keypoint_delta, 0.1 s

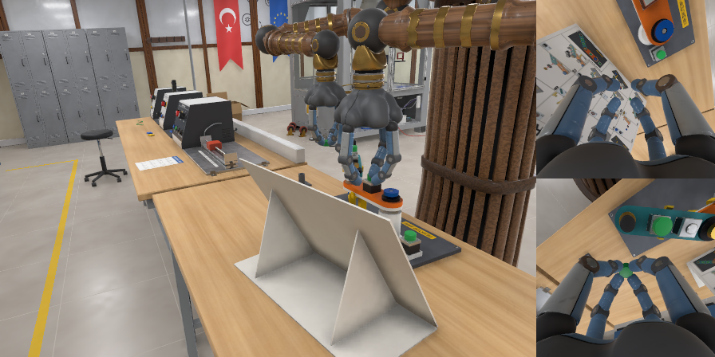R 167 275 1136, 0 100 1, -78 0 -63, 19, tips 0 -20 178, 21 0 178, 0 19 178, -18 0 179. L 192 259 737, 0 100 1, 78 -1 62, 35, tips 0 27 179, 27 0 179, 0 -27 179, -27 0 179. Base. Camera 491, -2 33 94, 100 6 0

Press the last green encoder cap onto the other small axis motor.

R524479459491501488512501508t500507496i490500495m500489494r511499494 L500505499502500500495500494t500501500i500500500m500499500r500500500 B500500500
